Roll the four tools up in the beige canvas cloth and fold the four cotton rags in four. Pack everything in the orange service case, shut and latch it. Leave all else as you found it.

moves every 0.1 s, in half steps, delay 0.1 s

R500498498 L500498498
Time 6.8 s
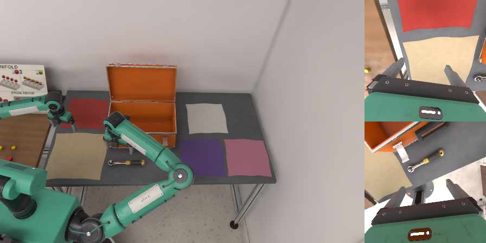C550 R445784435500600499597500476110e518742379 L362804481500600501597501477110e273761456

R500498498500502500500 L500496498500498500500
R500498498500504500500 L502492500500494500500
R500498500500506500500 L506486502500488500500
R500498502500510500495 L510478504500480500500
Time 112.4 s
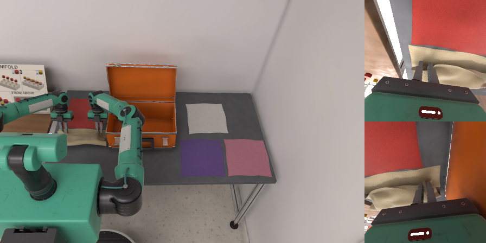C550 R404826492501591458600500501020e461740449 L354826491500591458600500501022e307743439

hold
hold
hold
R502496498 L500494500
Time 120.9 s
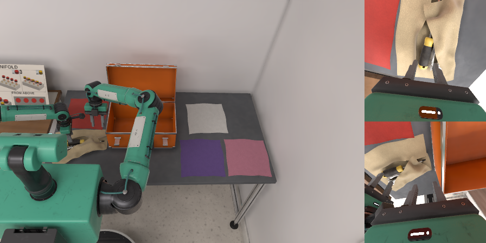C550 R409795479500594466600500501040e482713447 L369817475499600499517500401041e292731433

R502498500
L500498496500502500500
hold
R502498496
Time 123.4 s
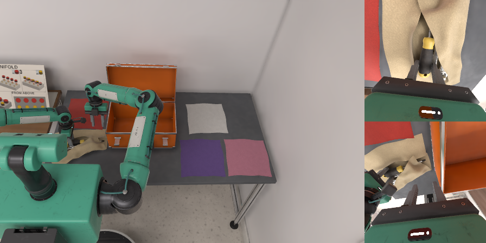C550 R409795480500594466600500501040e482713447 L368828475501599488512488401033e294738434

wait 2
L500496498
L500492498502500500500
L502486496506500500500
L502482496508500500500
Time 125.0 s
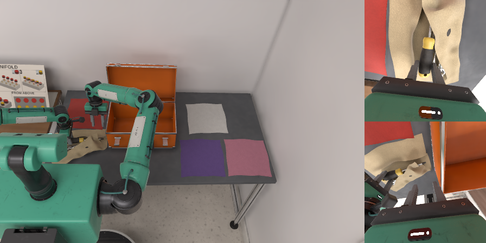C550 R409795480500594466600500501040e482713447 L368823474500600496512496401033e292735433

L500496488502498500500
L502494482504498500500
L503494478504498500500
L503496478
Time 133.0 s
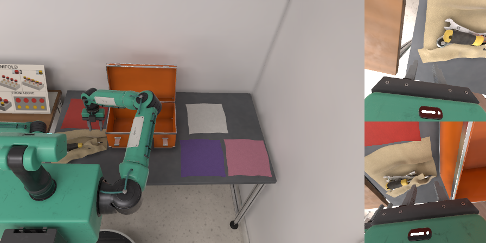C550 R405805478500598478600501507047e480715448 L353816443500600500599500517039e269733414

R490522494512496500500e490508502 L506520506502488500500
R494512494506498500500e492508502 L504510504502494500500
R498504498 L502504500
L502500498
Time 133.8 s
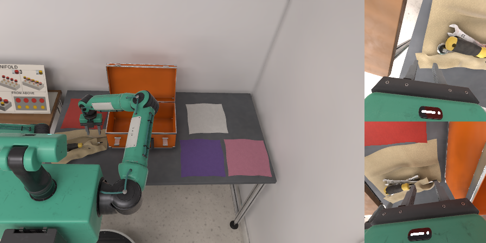C550 R402811477500599486599501510050e477715448 L354822445499600500596501526039e271735416

R496518494512492502500 L502516500
R494524494514488500500 L502522500
R492526492514488500500 L502524502
R494524492512490502500 L502522502
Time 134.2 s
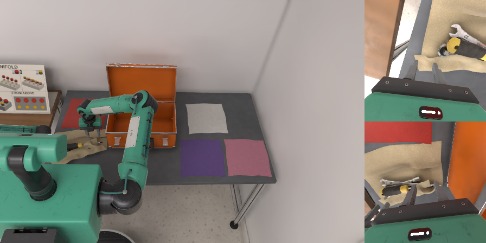C550 R400816476500600495598500518047e476715448 L354827446499600500596501527039e272737417

R498520496508494502500 L504516500
R500518496504496500500 L504512500
R500516498 L502508498
R500516498 L500506498
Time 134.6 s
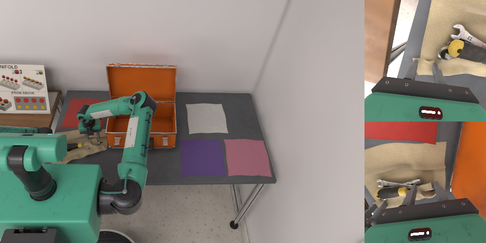C550 R399820476500600500597500522047e475716449 L354830446499600500596501526039e273740418

R502512498 L502504498
R504506498 L502504498
R504502498
hold
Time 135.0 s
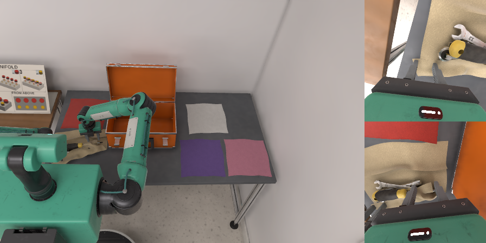C550 R399823476500600500597500522047e474718449 L354831446500600500596500526039e273740418

hold
hold
R502498498500500500491 L504502498500500500493
R502498498500500500483 L508502498500500500490
L508502498500500500492
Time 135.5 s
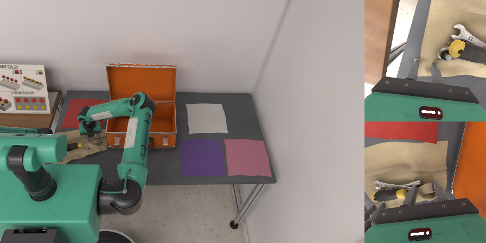C550 R399823476500600500598500522033e474718449 L354831447500600500596500526030e273740418

R502498498500500500492 L508502498500500500490
L508502500
R500498498500500500492 L508502500500500500490
L510502500500500500490
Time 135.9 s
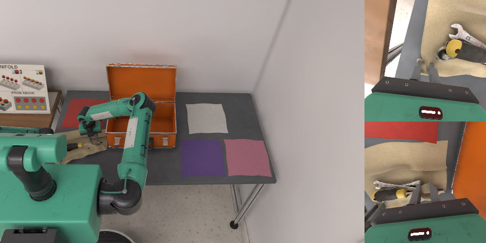C550 R399823476500600500598500522014e474718449 L355831447500600500596500526012e274741419

R502498500500500500493 L510502498498500500494
R502498500500500500493 L510502498498500500494
R502498498500500500495 L510502500
hold
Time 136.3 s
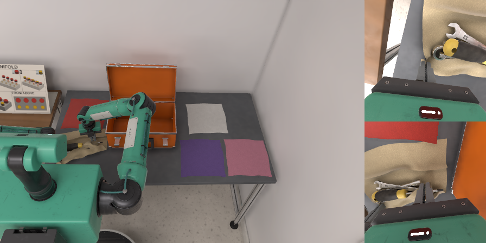C550 R399823476500600500597500522004e474718449 L357831447500600500596500527002e275741420

L504502498
hold
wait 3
R504496498500500502510 L502500498
R504492500498500502511 L500496498
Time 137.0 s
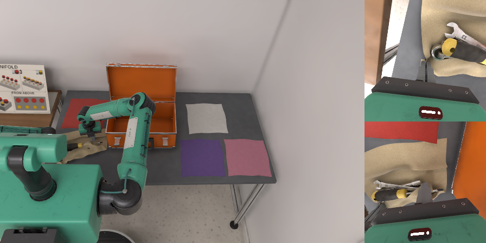C550 R399823476500600500597500522000e474718449 L358831447500600500596500527002e276741420

R504484500494500500500 L500488498
R502478500492500500509 L500482498e500486502
R502474500492500500500 L498478498
R504472498490500500509 L498474498
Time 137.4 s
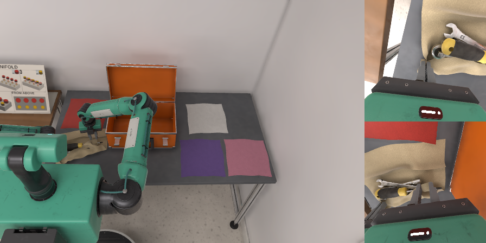C550 R400820476500600495598501522020e475718449 L357829447500600500596500527002e275740420

R504472500490500500500 L498474498
R504472502490500500508 L498476498
R506474500490500500500e500498500 L498478498
R506476500490500500503e498498500 L500478498
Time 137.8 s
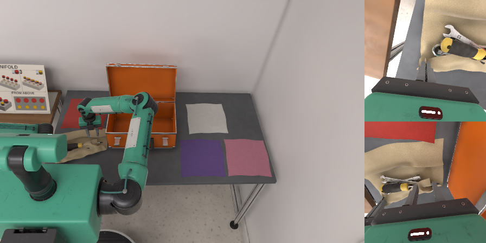C550 R400814477500599487597503522037e476718449 L356824447500600500596500527002e274737419

R504482500494500500500 L500484498
R502490500496500500500 L500490498
hold
hold
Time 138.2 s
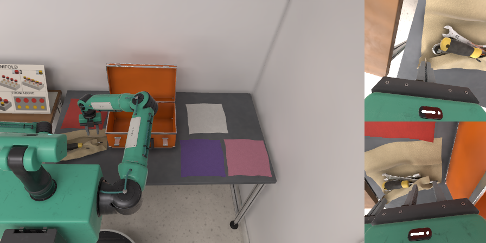C550 R400811477500599483598503522040e476717449 L356821447500600500596500527002e273735418

hold
L502494500
R504496498 L500490502
R504496500 L498484506
R504494502 L498476510
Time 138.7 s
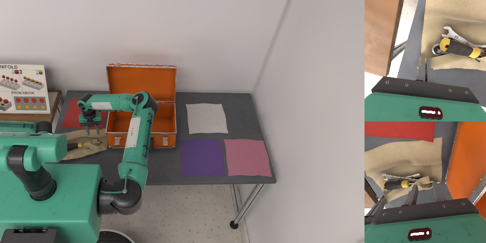C550 R401811477500599483598503522040e476717449 L356820448500600500596500527002e273735418

R502494502498502500500 L498472514
R504492504 L498474514
R504492504498502500500 L496476514
R504490506 L496478518
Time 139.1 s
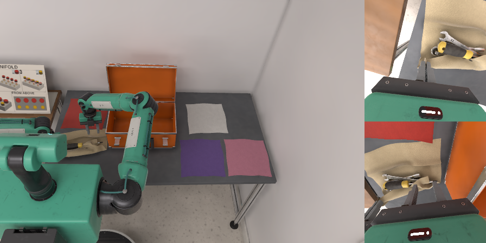C550 R401810478500598482598503521040e476717449 L355815451500600500596500527002e272732418

R504490506498502500500 L497486522
R504490508498502500500 L497494526
R504492508498502500500 L495496528e508496508
R506490508498502500500 L495496526e508494508
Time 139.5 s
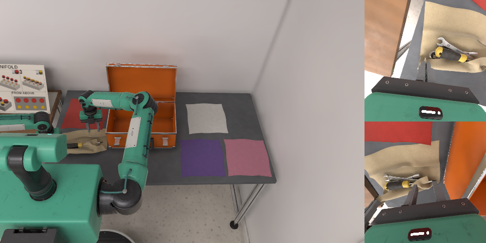C550 R401808480500598480598504520040e476717449 L354812456500600500596500527002e273731418

R506490506498502500500 L495498528e510494510
R506490506 L495500528e508498508
R504490508498502500500 L497502526e508504508
R504490508498504500500 L497506522
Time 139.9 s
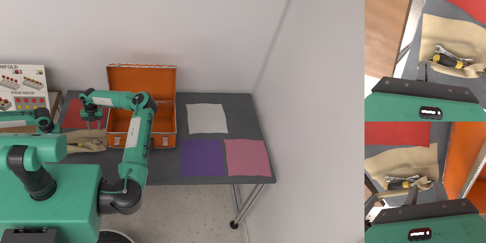C550 R402806482500598479598504518040e476717449 L352812463500600499596500527002e274730419

R504492506 L498510520
R506490506498502500500 L500512520
R504490504 L500512518502500500500
R504492504 L500512518
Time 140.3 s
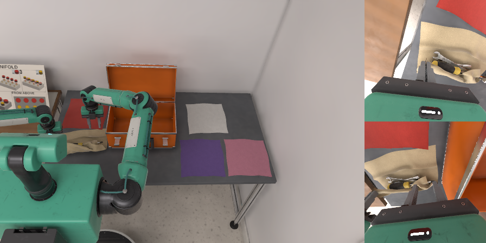C550 R403804485500597477599504516040e476717449 L351814468500600499596500527002e276731421

R504494502500502500500 L500512518
R504494502 L500512518
L500508512
R502498500498500500500 L502504506
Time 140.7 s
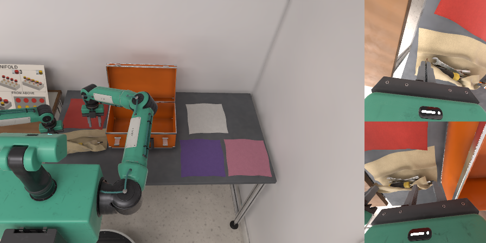C550 R403803486500597477599504515040e476717449 L351818472500600500596500527002e277733422

hold
hold
L500498498
hold
hold
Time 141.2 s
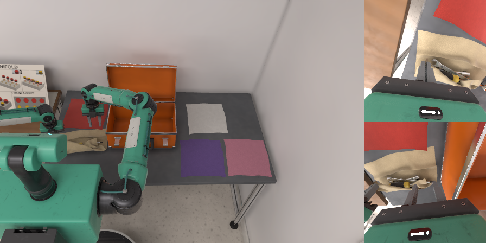C550 R403803486500597476599504515040e475717449 L351818473500600500596500527002e278734423

L500494500
L500490500
L500486500
L500482502
L500480504
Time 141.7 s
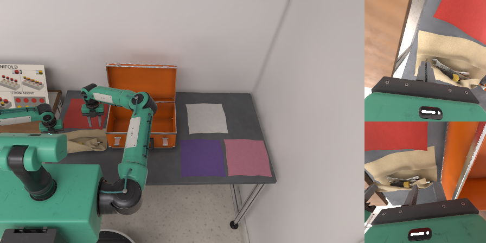C550 R403803486500597476599504515040e475717449 L350817474500600500596500527002e277733422

L500478504
L500478504
L500480502
L500486502
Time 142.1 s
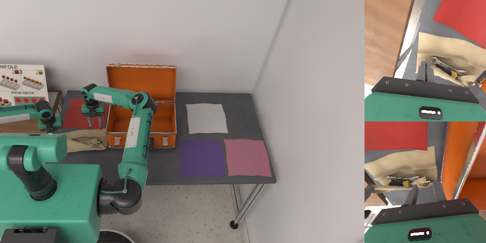C550 R403803486500597476599504515040e475717449 L350813475500600500596500527002e277732422

L500490500
hold
L502496498
hold
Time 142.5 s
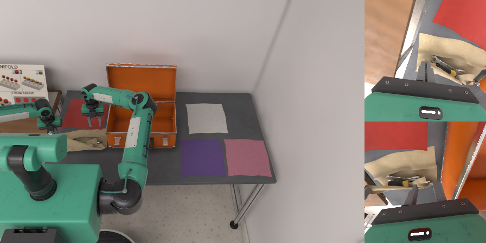C550 R403803486500597476599504515040e475717449 L350811475500600500596500527002e277731422

hold
hold
hold
R502498498500504498500 L502500498
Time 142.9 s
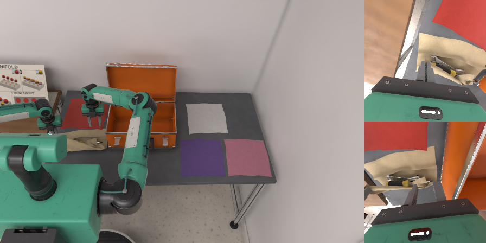C550 R403803486500597476599504515040e475717449 L350811475500600500596500527002e277731422

R502500498500508496500 L504502498
R500502496498516494500 L504504498
R500506496496524492500 L504508498
R500508496494528488500 L506512498e510504508
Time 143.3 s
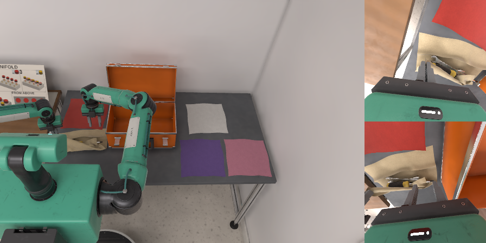C550 R403804486501597475600501508040e474717449 L350812475500600500596500527002e277731422

R500508496492532486500 L506512500e512500510
R500508498492534488500 L506512500e510504508
R500510496494534488497 L506512498
R500508496494534486500 L506512498
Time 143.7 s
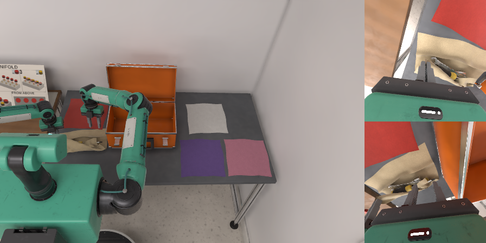C550 R402806486504595469598491485040e470719449 L351815476500600500596500527002e279732423

R500508494492534486500 L504510498
R500506496494532488500 L504506498
R500508498494534488500e478512499 L504502498
R498508496494534486500
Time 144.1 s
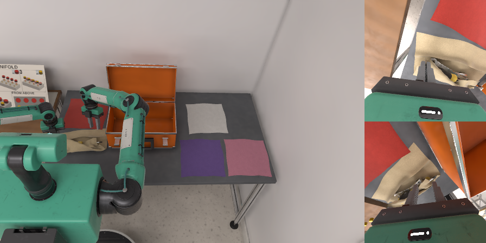C550 R402808485505593464590480461037e466721449 L352817476500600500596500527002e279733424

R498508496494532486497
R498508496494532488500
R500508494492532488500
R500510494492534486500
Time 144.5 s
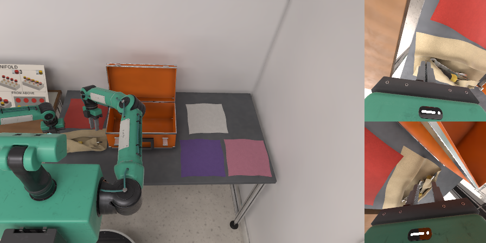C550 R401810485505591458574469441034e462724449 L352817476500600500596500527002e279733424

R500512496494532486500
R500514492492532484500
R500518490490532482500
R500520490492530482500
